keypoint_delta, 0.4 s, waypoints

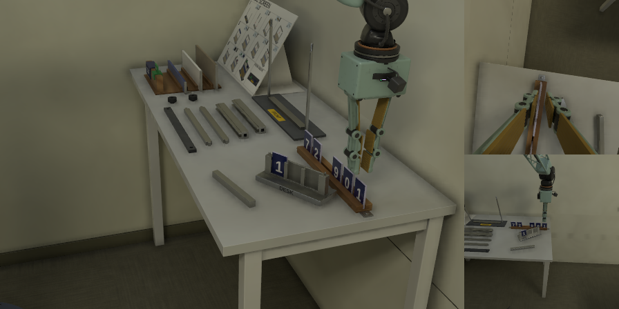R 285 571 1145, -2 100 0, -95 -2 -31, 20. Camera 1485, 0 44 90, 100 0 0

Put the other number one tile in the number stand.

R503511497507500499506502499
